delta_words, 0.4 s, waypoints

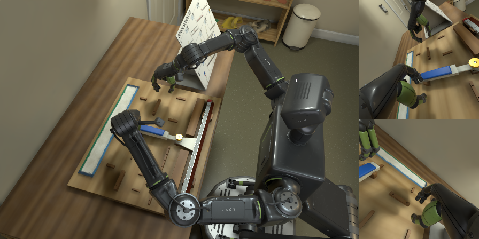R -33 854 810, 1 100 -1, -96 1 27, 36, tips 15 21 125, 24 72 126, 6 72 126, -10 40 66, -21 39 60. L -128 856 595, 0 100 1, 8 1 -100, 33, tips 15 -23 124, 24 -70 126, 6 -71 125, -10 -40 64, -21 -39 58. Base. Camera 945, 3 79 61, 100 -4 0

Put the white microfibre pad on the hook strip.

R left 61 down 12 away 16 cw 8 tipleft 1 close 8t500504500i500497500m500498500r500500499l500500499 L left 61 up 2 near 42 tipnear 1 ccw 26 open 1t500500500i500500500m500500500r500500502l500500502 B500500500
